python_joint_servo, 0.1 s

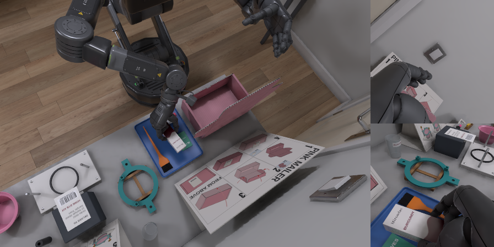R joints 119 34 -117 92 62 -85 152, 651 -252 75, 47 10 -88, 15 -99 -3, 22, tips 16 20 124, 15 70 125, 6 45 63, -10 42 56, -22 41 51. L joints 76 25 -27 109 40 -58 113, 606 51 403, 34 -94 6, -94 -34 0, 96, tips 15 12 123, 21 -106 124, 4 -106 125, -13 -107 122, -28 -104 102. Torso joints 166. Base. Camera 822 -371 851, -22 23 -95, 50 86 9
right.servo_j([2.077, 0.585, -2.041, 1.605, 1.075, -1.487, 2.660])
right.gripper.move(0.022)
right.move_thumb(0.016, 0.020, 0.124)
right.move_index(0.015, 0.070, 0.125)
right.move_middle(0.006, 0.045, 0.063)
right.move_ring(-0.010, 0.042, 0.056)
right.move_little(-0.022, 0.041, 0.051)
left.servo_j([1.326, 0.429, -0.468, 1.903, 0.690, -1.010, 1.966])
left.gripper.move(0.096)
left.move_thumb(0.015, 0.012, 0.123)
left.move_index(0.021, -0.106, 0.124)
left.move_middle(0.004, -0.106, 0.125)
left.move_ring(-0.013, -0.107, 0.122)
left.move_little(-0.028, -0.104, 0.102)
torso.move(0.166)
base.move(0.000, 0.000, 0.000)

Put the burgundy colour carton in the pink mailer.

right.servo_j([2.164, 0.633, -2.025, 1.728, 1.093, -1.461, 2.565])
right.gripper.move(0.007)
right.move_thumb(0.017, 0.034, 0.122)
right.move_index(0.017, 0.056, 0.122)
right.move_little(-0.021, 0.041, 0.051)
left.servo_j([1.325, 0.428, -0.468, 1.902, 0.689, -1.010, 1.965])
